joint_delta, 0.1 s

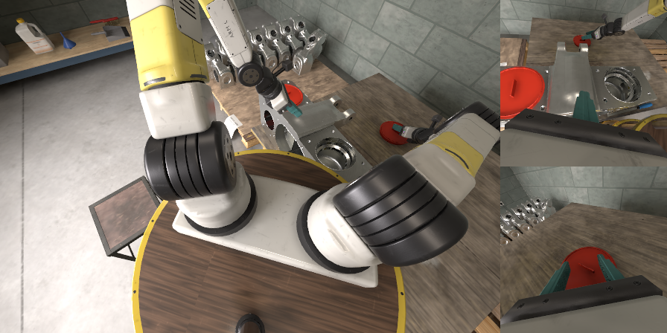R joints 41 90 -1 45 96 30 48, 794 -534 613, 81 4 -59, 5 -100 0, 63. L joints 20 40 20 134 108 20 0, 509 -4 847, 27 -63 -73, -91 -40 2, 0. Camera -70 17 1386, 50 14 -86, 26 -96 0

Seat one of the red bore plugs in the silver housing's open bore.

R490544486426476492551500 L388500454464684491461500
